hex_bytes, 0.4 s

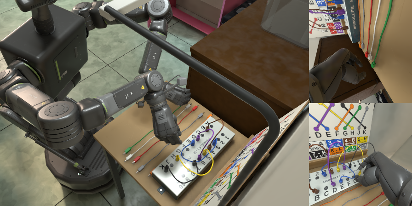R 86 750 439, 44 90 -1, 4 -3 -100, 8, tips 15 30 125, 15 64 126, 6 43 75, -10 40 66, -22 39 60. L 135 845 705, 58 54 61, -69 -7 72, 8, tips 15 -31 124, 16 -64 126, 6 -43 74, -10 -40 66, -22 -39 59. Base. Camera 900, 0 79 62, 100 0 0

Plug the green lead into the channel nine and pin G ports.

49973F7338BA609570EA28008008008008008008008008008008008008008008008008008007FF7F07FCEAD800800800800800800800800800800800800800800800800800800
